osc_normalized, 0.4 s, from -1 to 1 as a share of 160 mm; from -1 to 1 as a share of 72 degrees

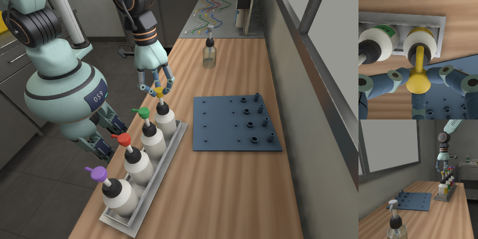R 446 -101 225, 4 -4 -100, 58 82 -1, 22, tips 0 -19 146, 17 10 145, -16 10 146. Base. Camera 642 -504 556, -23 64 -73, 97 23 -10

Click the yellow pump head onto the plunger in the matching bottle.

[0.000, -0.001, 0.006, 0.000, 0.000, 0.000, 0.59, 0.000, -0.174, 0.082, 0.195, 0.109, 0.120, -0.199, 0.119, 0.130, 0.000, 0.000, 0.000]
